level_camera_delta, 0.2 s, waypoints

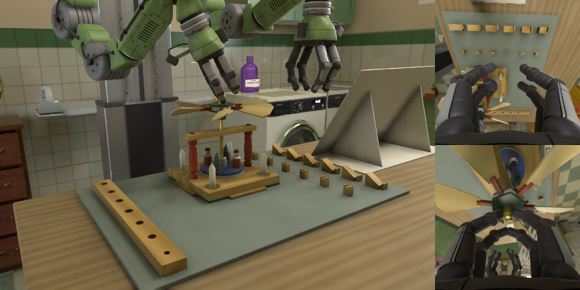R 22 88 800, 43 90 8, -17 0 99, 10, tips 18 -12 145, 18 14 145, -18 5 142, -18 -5 142. L 215 74 814, -3 100 -3, 54 -1 -84, 40, tips 18 28 146, 18 -28 147, -18 -28 146, -18 28 147. Base. Camera 309, 0 25 97, 100 1 0

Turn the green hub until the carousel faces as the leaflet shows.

R500508499501504500490t500529483i501456469m500466476r500534475 L501501499500500500499t500501500i500500500m500500500r500500499 B500500500
